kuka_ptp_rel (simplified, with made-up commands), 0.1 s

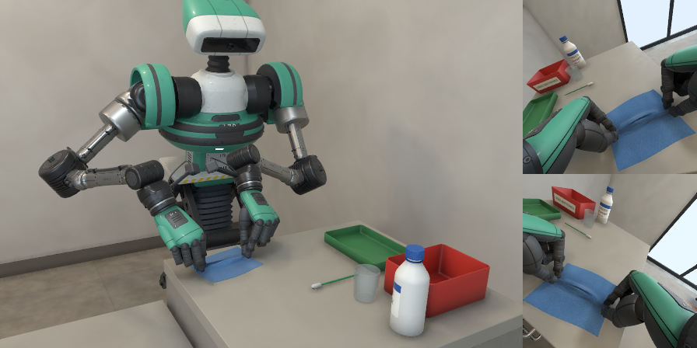R joints 22 54 -16 111 59 -65 21, 508 -245 865, -6 25 -97, 98 19 -1, 0, tips 16 37 125, 17 51 126, 6 44 66, -10 40 59, -21 40 53. L joints 46 0 -57 96 3 -92 75, 492 -122 865, 4 -25 -97, -98 -20 1, 0, tips 16 -39 125, 17 -52 126, 6 -44 66, -9 -40 58, -21 -40 53. Torso joints 238. Camera 1382 -574 1336, -84 46 -28, 47 88 2

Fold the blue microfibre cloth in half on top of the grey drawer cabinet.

R: PTP_REL {A1 0.20, A2 0.20, A3 0.20, A4 0.36, A5 0.21, A6 -0.41, A7 0.25}
R: GRIP(0.3)
R: SET_little({little_x -0.2, little_y 0.5, little_z -1.0})
L: PTP_REL {A1 0.20, A2 -0.17, A3 0.15, A4 0.31, A5 0.06, A6 -0.54, A7 -0.11}
L: SET_middle({middle_x 0.0, middle_y -0.5, middle_z -0.9})
L: SET_ring({ring_x -0.4, ring_y -0.8, ring_z -1.0})
